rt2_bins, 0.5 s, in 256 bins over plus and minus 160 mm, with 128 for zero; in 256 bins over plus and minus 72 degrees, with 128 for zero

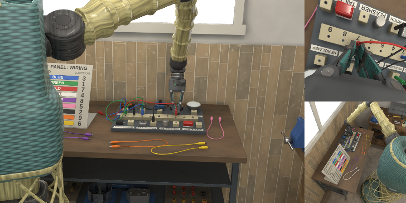R 539 -707 61, -34 8 -94, 22 98 1, 11. Base. Camera -1227 -275 775, 92 -16 -35, -17 -99 2

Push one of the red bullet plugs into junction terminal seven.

0 128 128 122 128 128 128 255 128 128 128
